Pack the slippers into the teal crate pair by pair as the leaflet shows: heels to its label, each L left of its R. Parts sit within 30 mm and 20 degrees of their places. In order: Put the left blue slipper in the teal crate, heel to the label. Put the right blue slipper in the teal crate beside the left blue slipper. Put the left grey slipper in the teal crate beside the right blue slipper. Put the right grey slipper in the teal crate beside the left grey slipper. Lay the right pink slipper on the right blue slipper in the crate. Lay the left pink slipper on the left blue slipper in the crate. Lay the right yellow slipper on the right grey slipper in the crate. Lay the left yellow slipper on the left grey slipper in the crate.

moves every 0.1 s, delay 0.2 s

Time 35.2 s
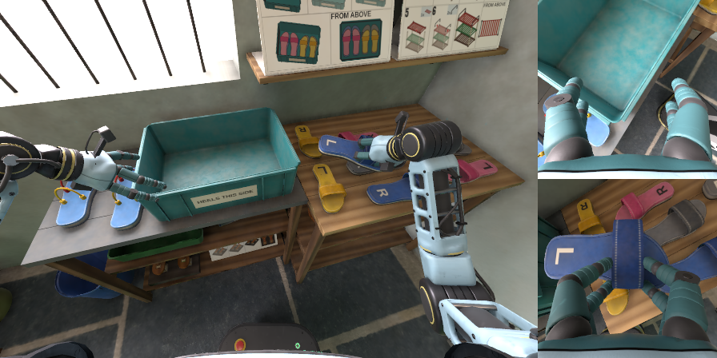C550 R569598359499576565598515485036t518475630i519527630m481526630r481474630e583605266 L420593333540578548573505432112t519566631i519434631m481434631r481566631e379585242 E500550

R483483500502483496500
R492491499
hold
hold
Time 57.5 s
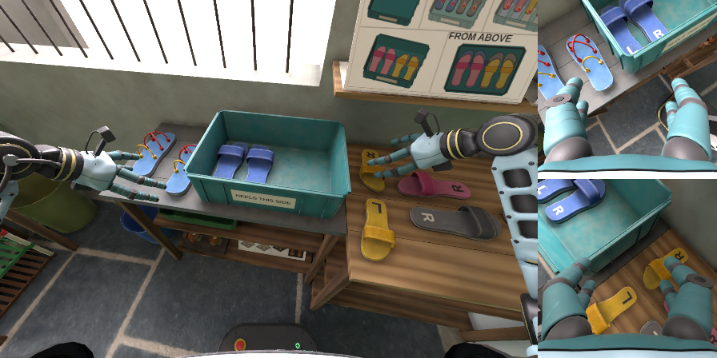C550 R577591348463576554577492564096t518444631i519556631m481556631r481444631e612590251 L420593333540579547573505432112t519566631i519434631m481434631r481566631e383585240 E500550

B466438480
B467440481
B468442482
B470446483
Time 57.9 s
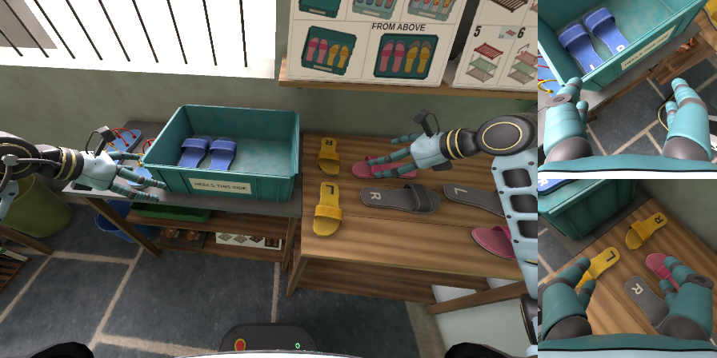C550 R577592348463576554577492564096t518444631i519556631m481556631r481444631e608590254 L420593333540579548573505432112t519566631i519434631m481434631r481566631e379585242 E500550

B473450484
B476455485
B478460487
B482467489
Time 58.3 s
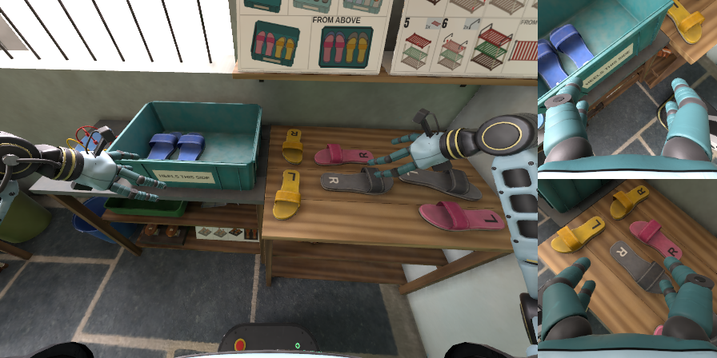C550 R576592349463576554577492564096t518444631i519556631m481556631r481444631e607590255 L419593334539579548573505432112t519566631i519434631m481434631r481566631e379585242 E500550

B486473492
B490480494
B493488496
hold
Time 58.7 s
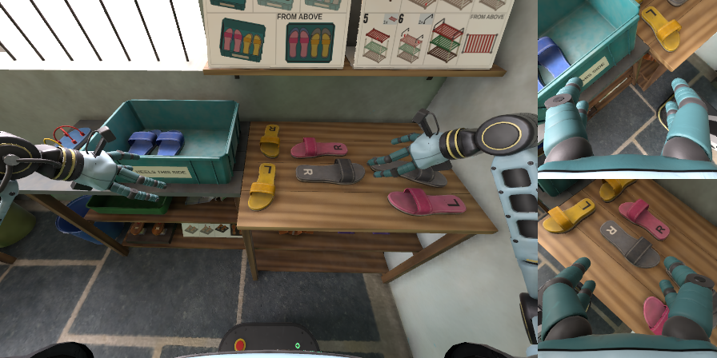C550 R576592349463575554577492564096t518444631i519556631m481556631r481444631e607590255 L419592334539579548573505432112t519566631i519434631m481434631r481566631e378585242 E500550

hold
hold
hold
hold
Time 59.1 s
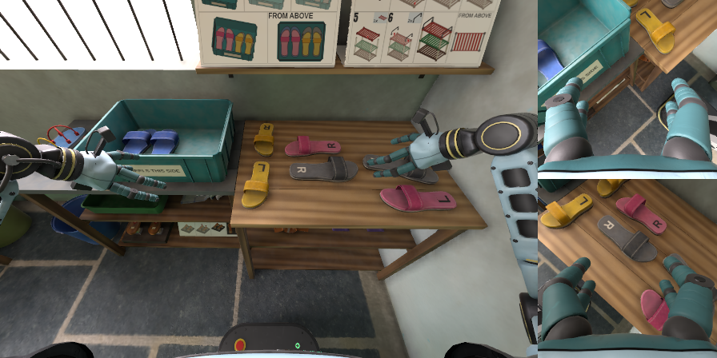C550 R576592349463576554577492564096t518444631i519556631m481556631r481444631e608590255 L419593334540579548573505432112t519566631i519434631m481434631r481566631e379585242 E500550

hold
hold
hold
R511505504500506501500t500501500i500498500m500499500r500501500
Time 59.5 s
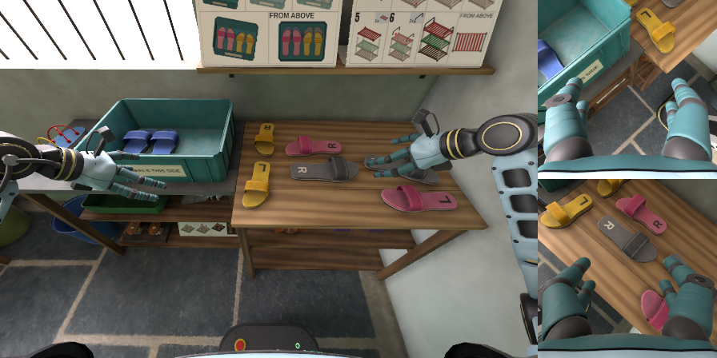C550 R577592348463576554577492564096t518444631i519556631m481556631r481444631e608590254 L420593333540579548573505432112t519566631i519434631m481434631r481566631e379585242 E500550

R524511510499512502500i500499500r500501500
R539518516498519504500i500501500r500500499
R547522520498523504500i500501500r500499500
R552524522498526505500t500499500r500499500
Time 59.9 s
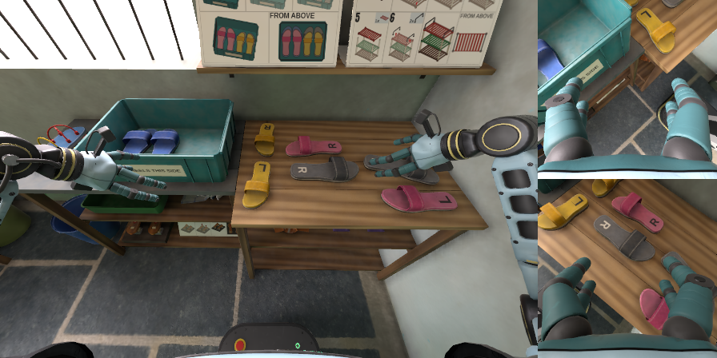C550 R580593350465576555580493559094t518445631i519555631m481555631r481445631e608590254 L420593333540578548573505432112t519566631i519434631m481434631r481566631e379585242 E500550

R553525522498528504500
R554525522498528504500m500501500
R554525522498528503500
R553525522497528502500
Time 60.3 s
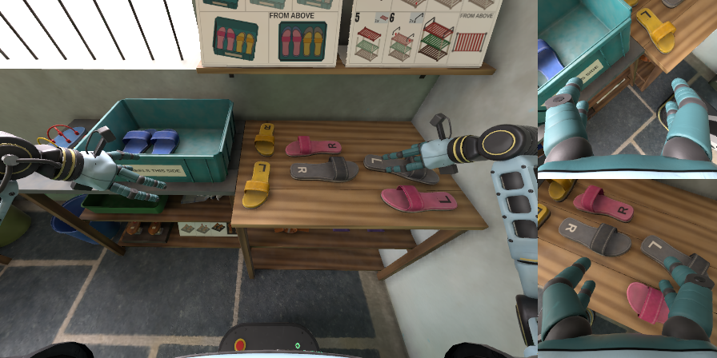C550 R597601358477576561594500534095t518444631i519556631m481555631r481444631e607591254 L420593333540578548573505432112t519566631i519434631m481434631r481566631e379585242 E500550

R553526521496529501500
R551526520494528499500
R548526518493527498500
R539523515493523496500
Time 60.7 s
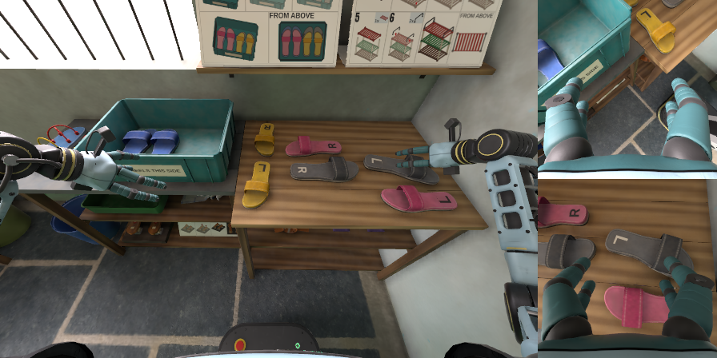C550 R616610365494578563600505502096t518444631i519556631m481556631r481444631e605591259 L420593333540579548573505432112t519566631i519434631m481434631r481566631e379585242 E500550

R530518511494518496500
R517510506
R508504501498505498500
R502500499
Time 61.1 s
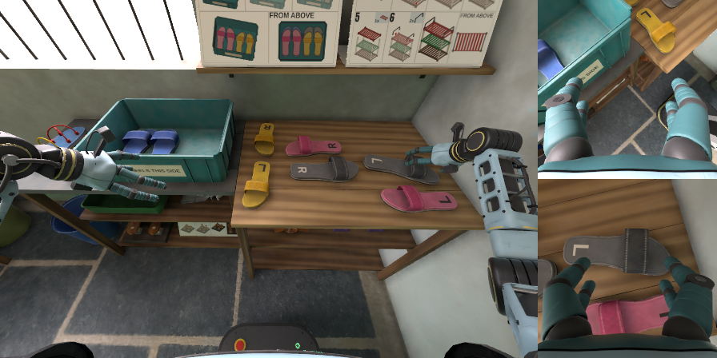C550 R631619371512583555597502475096t518444631i519556631m481556631r481444631e602588269 L420593333540579548573505432112t519566631i519434631m481434631r481566631e379585241 E500550

hold
hold
R502519505t500506500i500494500m500495500r500506500
R503536509t500512500i500488500m500489500r500512500
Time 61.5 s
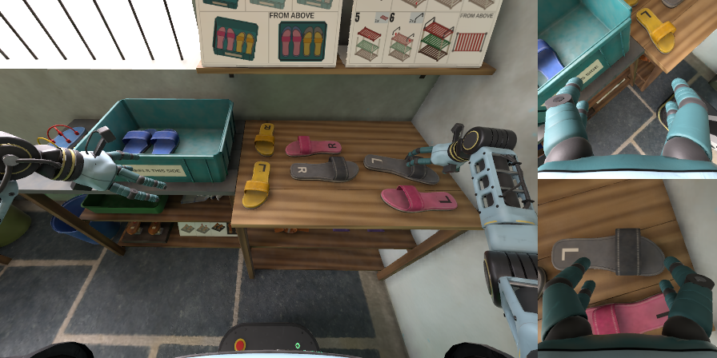C550 R633620372516584552596500471096t518444631i519556631m481556631r481444631e601587271 L420593333540579548573505432112t519566631i519434631m481434631r481566631e379585242 E500550

R503543511t500512500i500488500m500489500r500512500
R502536509t500511500i500488500m500489500r500512500
R501522505501501499500t500512500i500488500m500489500r500512500
Rt500512500i500488500m500489500r500512500
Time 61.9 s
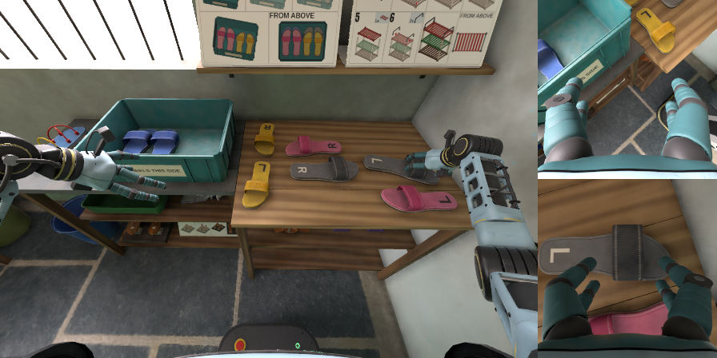C550 R634630374516584552596500470077t518454631i519547631m481548631r481453631e599587274 L420593333540579548573505432112t519566631i519434631m481434631r481566631e379585242 E500550

R500502499t500512500i500488500m500489500r500512500
Rt500512500i500488500m500488500r500512500
Rt500505500i500490500m500488500r500510500
Rt500499500i500501500m500500499r500501500
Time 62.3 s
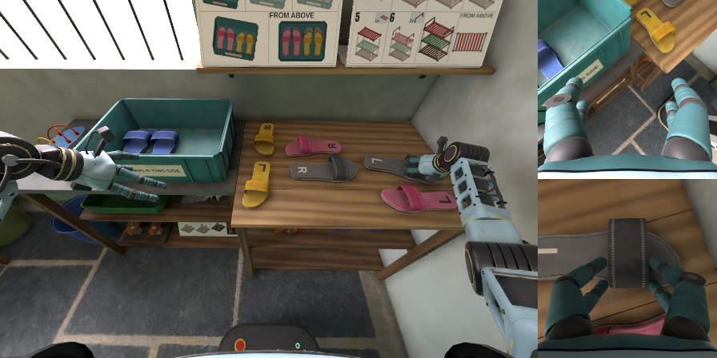C550 R634635376517583553595500470051t518467631i519534631m481536631r481465631e597588275 L420593333540579548573505432112t519566631i519434631m481434631r481566631e379585241 E500550

Rt500505498i500492498m500493498r500506498
Rt500511497i500485496m500486496r500514496
Rt500515496i500479494m500480495r500520494
R500497499i500480495r500519495
R498490498501499500500m500481496
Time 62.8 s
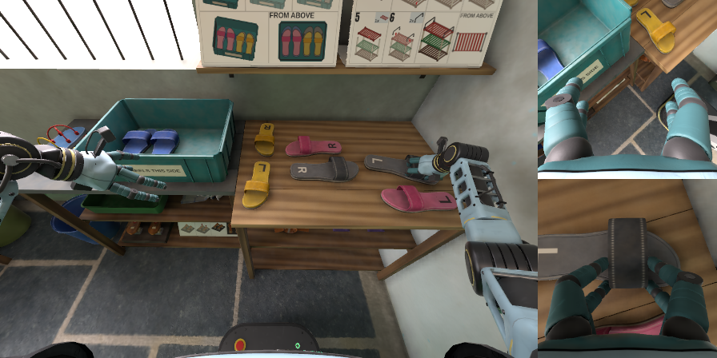C550 R634636376517583553595500470045t518470631i519532631m481532631r481470631e597588275 L420593333540579548573505432112t519566631i519434631m481434631r481566631e379585241 E500550

R496482496502498500500
R490474491504495501500
R484468486505492502500
R476463480507488503500e517508467
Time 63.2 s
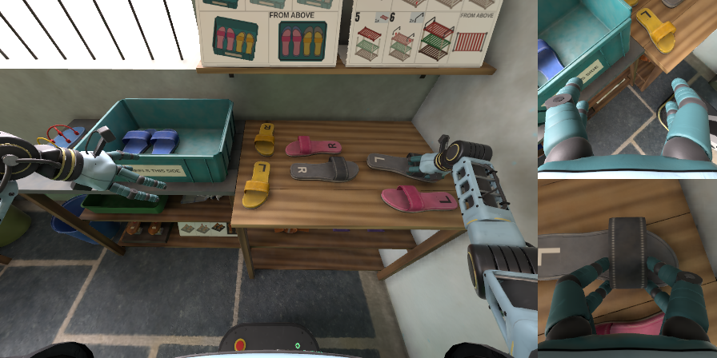C550 R634632375516583554596500471041t518473630i519530631m481531631r481472631e597588274 L420593333540579547573505432112t519566631i519434631m481434631r481566631e379585241 E500550

R470459476508484503500
R464457471507481503500
R459456469506480502500
R456457467504479500500
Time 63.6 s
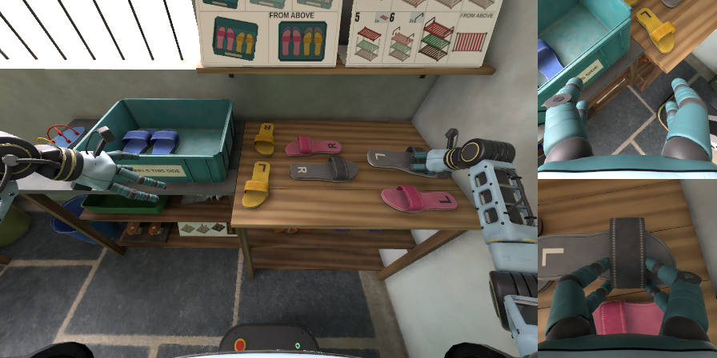C550 R625620369506578562599504485040t518473630i519529631m481530631r481473630e603591263 L420593333540579547573505432112t519566631i519434631m481434631r481566631e379585241 E500550

R454459466502479499500
R453460465501478499500
R452462464501478499500
R452463464501478498500
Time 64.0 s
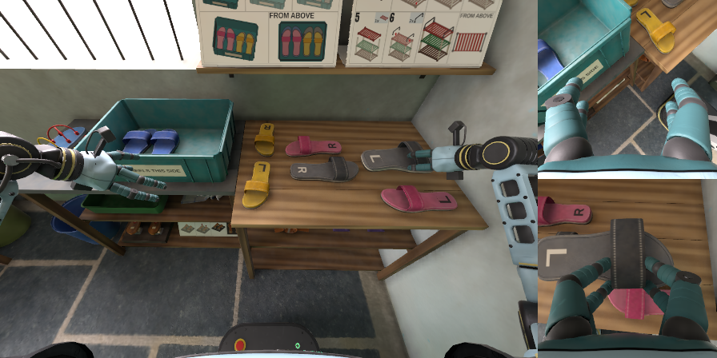C550 R610605358492575565600503509038t518474630i519528631m481529630r481474630e607592252 L420593333540579547573505432112t519566631i519434631m481434631r481566631e379585242 E500550

R453464465500479498500
R460469470500482498500
R468476476500485499500
R480485485
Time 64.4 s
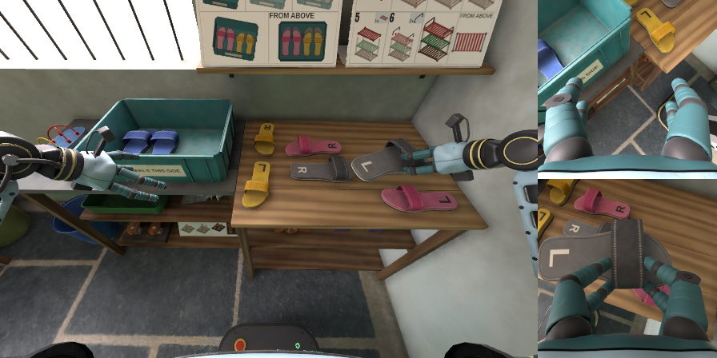C550 R593593346479575562594499533037t518474630i519527631m481528630r481475630e609591246 L420593333540579548573505432112t519566631i519434631m481434631r481566631e379585242 E500550

hold
R497497497
hold
hold
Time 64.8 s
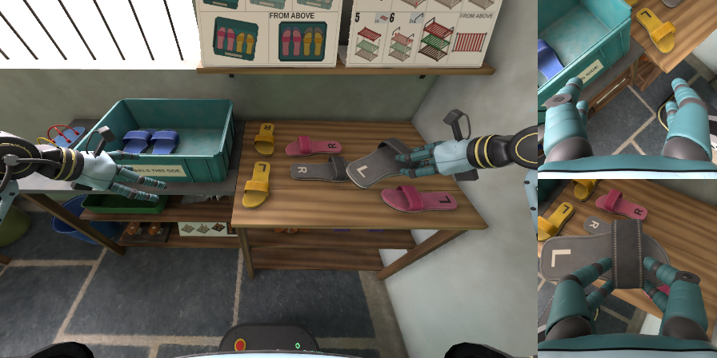C550 R586588341473575560590498543036t518475630i519527630m481528630r481475630e610590246 L420593334540579548573505432112t519566631i519434631m481434631r481566631e379585242 E500550

B501502501
B504507503
B509515506
B515524509
B519532512
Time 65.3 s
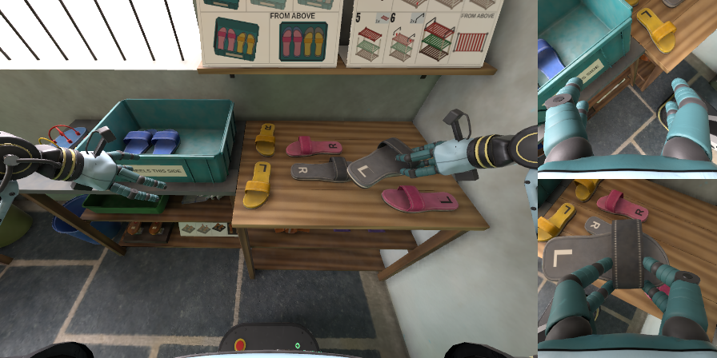C550 R586588341473575560590499543035t518475630i519526630m481527630r481476630e609590247 L419593334540579548573505432112t519566631i519434631m481434631r481566631e378585242 E500550

B523539515
B526545517
B529550519
B532554521
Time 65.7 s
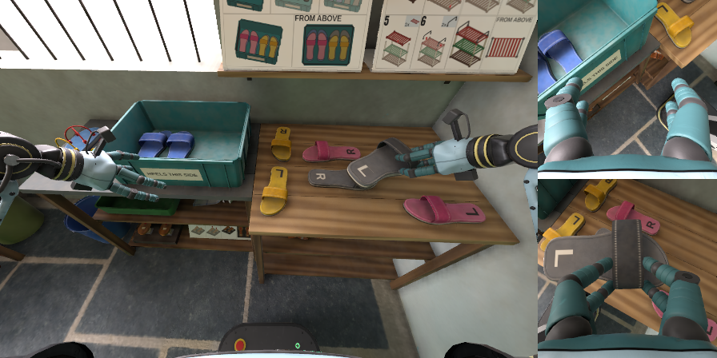C550 R586588342473575560590499543035t518475630i519526630m481527630r481476630e607590248 L419593334540579548573505432112t519566631i519434631m481434631r481566631e376585243 E500550

B534557522
Rt500508498m500487497r500513496 B535559523
B535560523
B535560523
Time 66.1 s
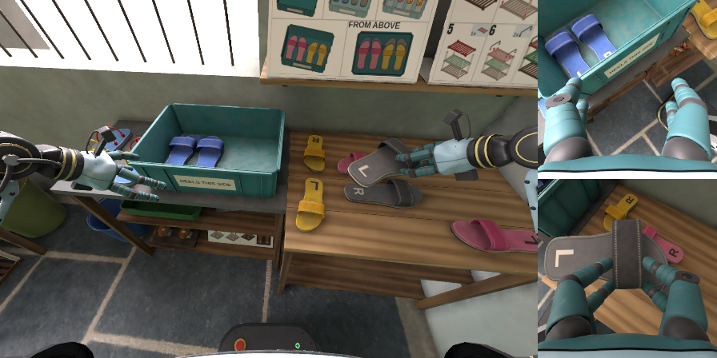C550 R586588341473575560590499543034t518475630i519526630m481527630r481476630e610590246 L419593334540579548573505432112t519566631i519434631m481434631r481566631e379585242 E500550

B534559522
B532556521
B530552520
B527547519
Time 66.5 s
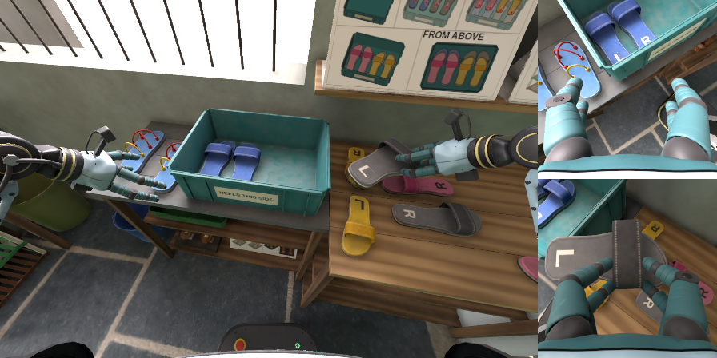C550 R586588341473575560590499543034t518475630i519526630m481526630r481476630e607590249 L420593333540579548573505432112t519566631i519434631m481434631r481566631e376585242 E500550

B524541516
B521535513
B517527510
B512519508
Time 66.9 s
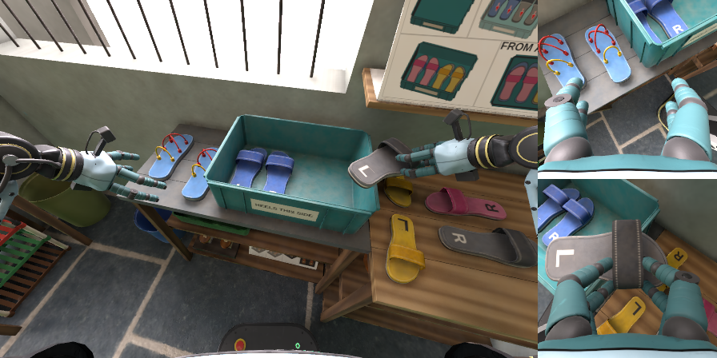C550 R587588341473576560590499543034t518475630i519526630m481526630r481476630e611590245 L420593333540578547573504432112t519566631i519434631m481434631r481566631e380585241 E500550

B506511505
hold
hold
hold
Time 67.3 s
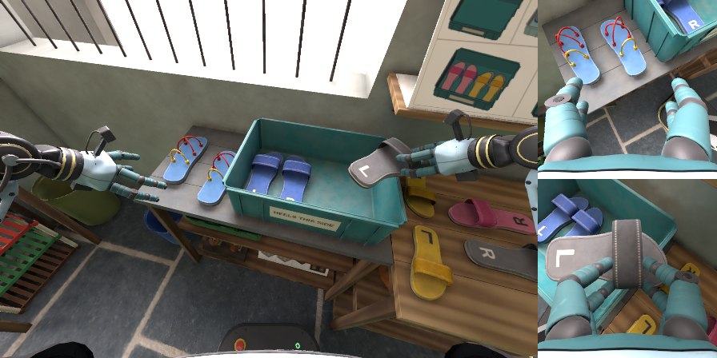C550 R587588341473576560590499543034t518475630i519526630m481526630r481476630e611590245 L420593333540578547573504432112t519566631i519434631m481434631r481566631e380585241 E500550

hold
hold
hold
hold
